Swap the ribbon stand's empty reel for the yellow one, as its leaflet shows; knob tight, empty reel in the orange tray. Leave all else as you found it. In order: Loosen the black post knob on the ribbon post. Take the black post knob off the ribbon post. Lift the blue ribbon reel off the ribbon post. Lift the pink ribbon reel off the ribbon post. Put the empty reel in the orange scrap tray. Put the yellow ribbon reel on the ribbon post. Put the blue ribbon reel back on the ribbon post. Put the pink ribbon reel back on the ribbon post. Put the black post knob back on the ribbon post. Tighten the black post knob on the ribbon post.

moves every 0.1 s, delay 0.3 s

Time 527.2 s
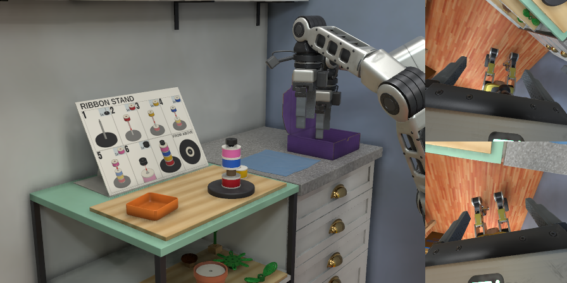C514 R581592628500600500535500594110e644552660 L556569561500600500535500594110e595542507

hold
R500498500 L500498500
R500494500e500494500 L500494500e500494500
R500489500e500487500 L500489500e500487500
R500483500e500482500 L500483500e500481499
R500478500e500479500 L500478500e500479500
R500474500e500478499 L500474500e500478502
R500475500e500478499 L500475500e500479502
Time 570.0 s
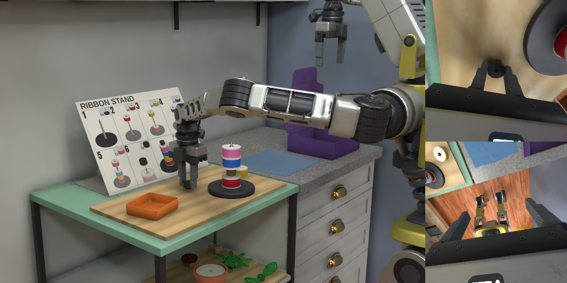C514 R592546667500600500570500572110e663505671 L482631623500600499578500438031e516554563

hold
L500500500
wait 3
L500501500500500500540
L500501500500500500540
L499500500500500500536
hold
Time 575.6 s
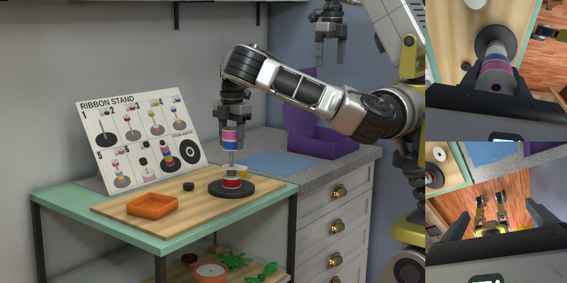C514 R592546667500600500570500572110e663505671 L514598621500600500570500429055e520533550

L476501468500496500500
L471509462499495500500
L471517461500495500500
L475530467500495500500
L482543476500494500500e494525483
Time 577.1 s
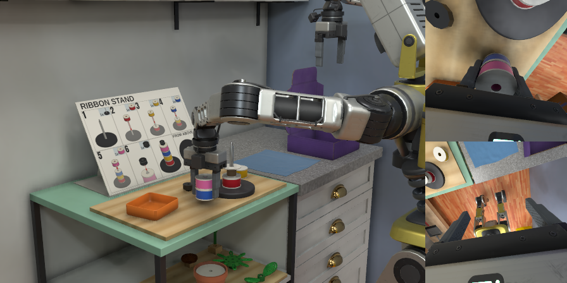C514 R592546667500600500570500572110e663505671 L495629597500600499585499447055e515552531

hold
L500500500500500500521
hold
hold
hold
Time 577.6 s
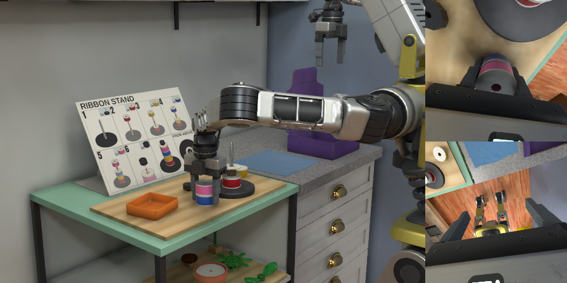C514 R592546667500600500570500572110e663505671 L495632597500600499585500447055e515553532

hold
L500492500
L500482500500502500500
L500467500501504500500
L500456500500505500500
L500449500500506500500
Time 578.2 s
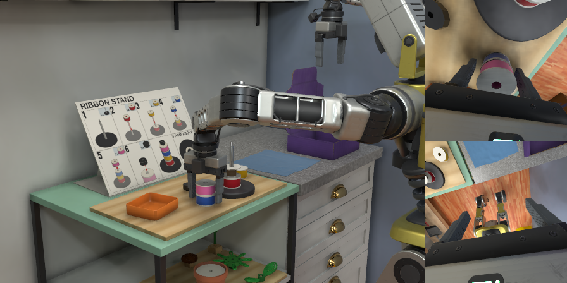C514 R592546667500600500570500572110e663505671 L495630597500600499585500447076e515553531

L501447502500506500500
L505449507500507500500e504480504
L511453515499508500500e504477512
L520465526499508500500
L527480536500507500500
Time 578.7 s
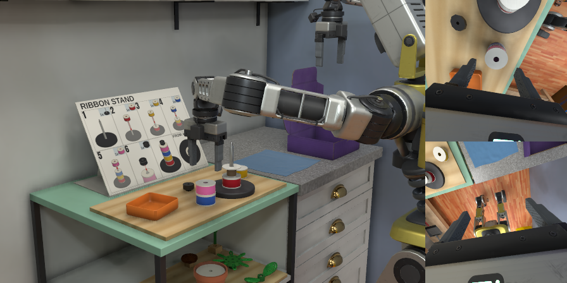C514 R592546667500600500570500572110e663505671 L496605597500600500579500439076e517546528

L529491540500506500500
L529497539500506500500
L524500531500505499500
L517501522500503499500
L509501512
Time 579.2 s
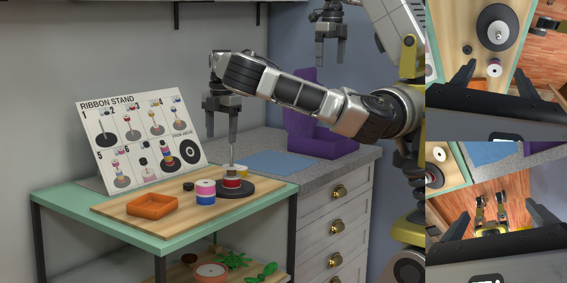C514 R592546667500600500570500572110e663505671 L508591614499600500570500429076e518537540

L503501504501501500500
L500500500
hold
L500500500500500500492
L500508499
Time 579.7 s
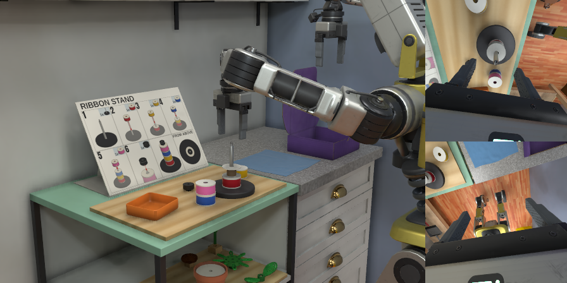C514 R592546667500600500570500572110e663505671 L514592622500600500567500425076e519536550

L500519499
L499532499
L499540499e496512502
L500539499
L500531500
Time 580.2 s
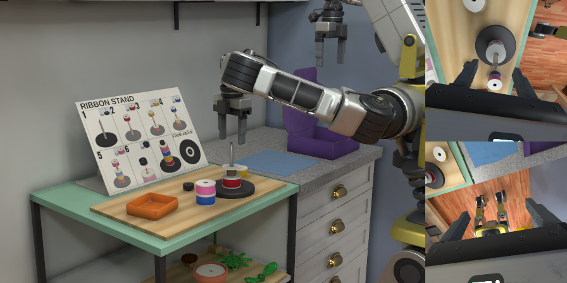C514 R592546667500600500570500572110e663505671 L514597622500600500567500425068e518537550

L500522500
L500516500
L500510500
hold
hold
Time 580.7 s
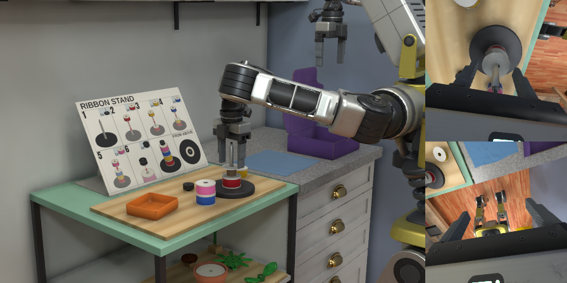C514 R592546667500600500570500572110e663505671 L514614621500600500567500425068e516543551

hold
L500499500500500500497
hold
L500500500500500500497
hold
L500500500500500500497
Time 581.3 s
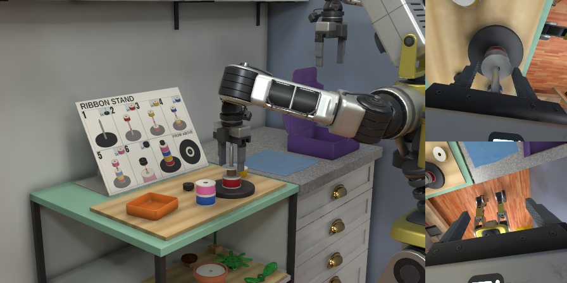C514 R592546667500600500570500572110e663505671 L514616621500600500567500425065e516544551

hold
L500500500500500500497
hold
L500500500500500500497
hold
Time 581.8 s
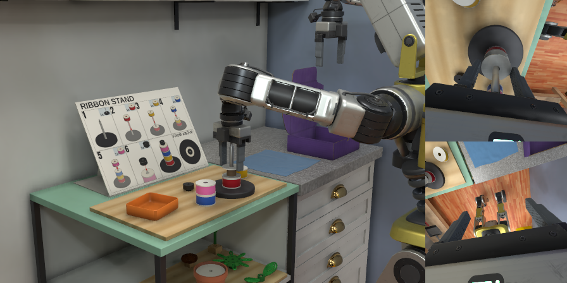C514 R592546667500600500570500572110e663505671 L514616621500600500567500425059e516544551

hold
hold
L500497500
L500490500500499500497
L500481500500497500500
L500472500500496500500
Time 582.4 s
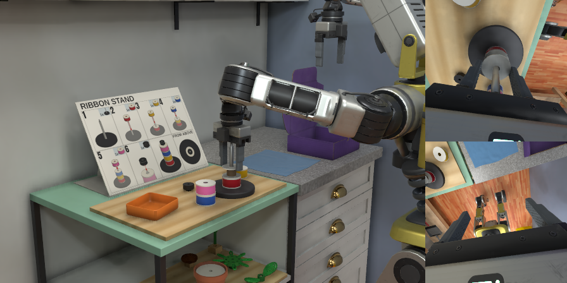C514 R592546667500600500570500572110e663505671 L514616621500600500567500425054e516544551

L500466500500496500500
L500463500500496500500
L501463500500495500500
L500463500500495500500
L498465498499495500500
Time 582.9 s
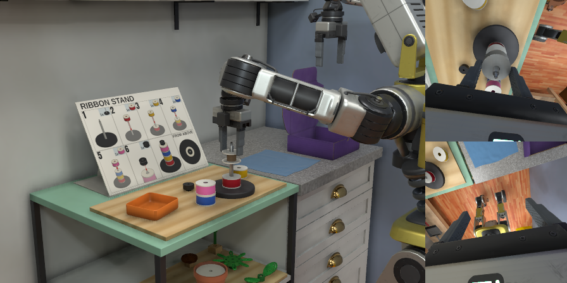C514 R592546667500600500570500572110e663505671 L514602621500600500571500429054e517540550

L494468495499495500500
L487475490500495500500
L478487483500495500500e501496486
L469497476500494500500
L463502471500494500500
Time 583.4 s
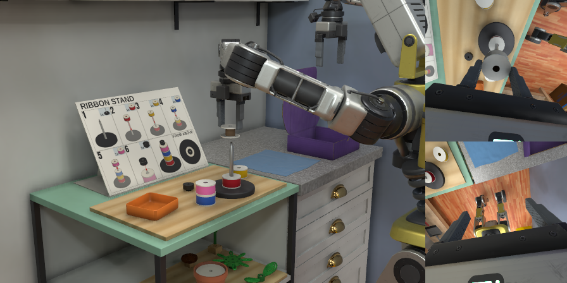C514 R593546667500600500570500572110e663505671 L512584620500600500577500436054e520533549

L459503468500494500500
L457503467500493500500
L457503468500493501500
L457503467499494501500
L458505467499494500500
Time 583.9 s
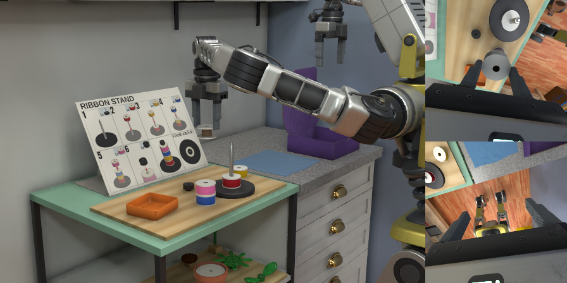C514 R592546667500600500570500572110e663505671 L494582606500600500584500445054e519535539

L458508468500493500500
L461514469500492501500
L465525473500491501500e497510499
L472535479500491500500e497513500
L482542487500492500500e496515500
